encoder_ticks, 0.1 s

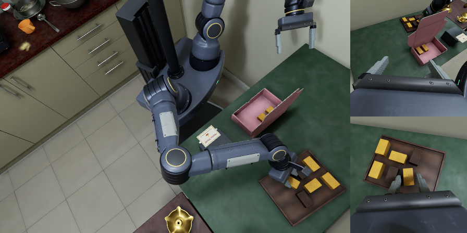R joints 37 63 61 91 76 -58 60, 640 -216 60, 54 -4 -84, -7 -100 0, 42. L joints 49 4 30 116 39 47 77, 436 224 224, 46 -62 -64, -80 -59 0, 110. Torso joints 529. Base. Camera 464 -471 931, -37 26 -89, 82 54 -18
2463,2760,2742,3078,2913,1385,2727,42,2609,2090,2387,3370,2494,2587,2927,110,529,0,0,2048

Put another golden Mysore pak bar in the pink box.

2462,2777,2726,3073,2893,1400,2736,42,2609,2090,2387,3370,2494,2587,2927,110,529,0,0,2048
